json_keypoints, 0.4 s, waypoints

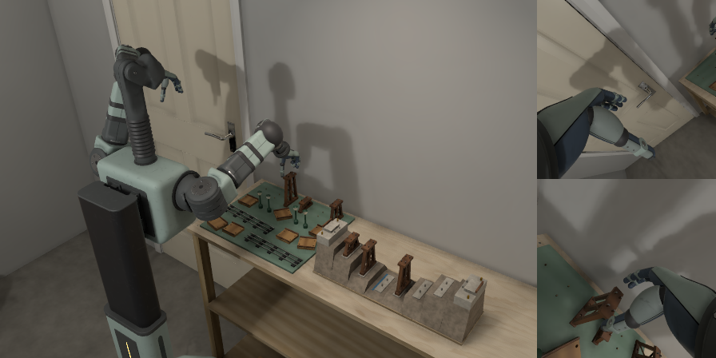R 657 -83 1013, 1 0 -100, 100 -7 1, 71, tips 12 -3 104, 20 81 106, 5 81 106, -8 34 55. L 482 327 1309, 0 0 -100, -100 0 0, 81, tips 13 10 103, 18 -89 104, 3 -89 105, -11 -90 102. Base. Camera -822 -1152 2092, 67 53 -52, 59 -80 -6
{"right": {"points": [656.1, -83.2, 1132.9, 611.6, -80.2, 1012.6, 702.1, -86.3, 1013.2], "thumb": [12.4, -2.6, 104.4], "index": [20.2, 80.6, 105.5], "middle": [5.2, 80.8, 105.6], "ring": [-8.2, 33.7, 55.2]}, "left": {"points": [482.3, 327.2, 1429.1, 431.9, 327.2, 1309.1, 532.5, 327.2, 1309.0], "thumb": [12.6, 10.3, 103.3], "index": [17.8, -89.0, 104.3], "middle": [3.3, -89.5, 105.3], "ring": [-10.6, -90.1, 102.1]}, "base": [0.0, 0.0, 0.000]}

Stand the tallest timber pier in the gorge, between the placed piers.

{"right": {"points": [656.9, -85.0, 1129.6, 612.4, -82.0, 1009.4, 703.0, -88.1, 1009.9], "thumb": [12.4, -0.5, 104.4], "index": [20.2, 79.1, 105.5], "middle": [5.2, 80.2, 105.6], "ring": [-8.2, 33.7, 55.1]}, "left": {"points": [482.4, 327.9, 1428.8, 432.0, 327.8, 1308.8, 532.6, 327.8, 1308.8]}}
